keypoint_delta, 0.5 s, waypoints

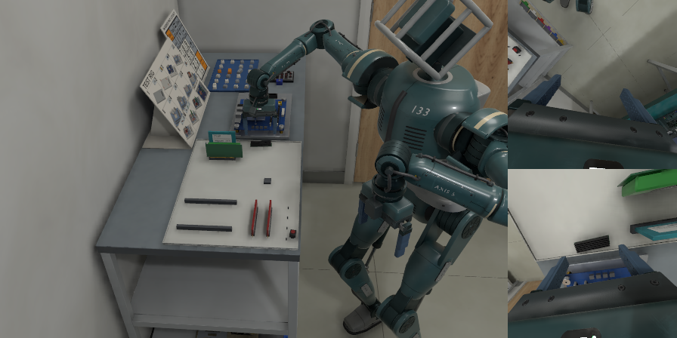R -17 997 1505, 0 100 0, -100 0 3, 93. L 250 802 775, 0 100 0, 50 0 -87, 110. Base. Camera 1916, -3 62 79, 100 4 0

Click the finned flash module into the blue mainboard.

R500545495500501502500501501 L500500500 B500500500
